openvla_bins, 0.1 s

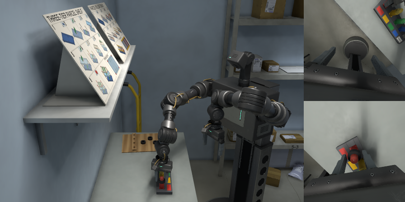R 56 444 1531, 1 93 38, -96 -9 25, 47. L 322 250 1447, 1 93 37, -50 -32 80, 110. Base. Camera 1060, -1 -93 -37

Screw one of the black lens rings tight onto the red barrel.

128 128 128 128 88 112 109 128 128 128 128 128 128 255 128 128 128
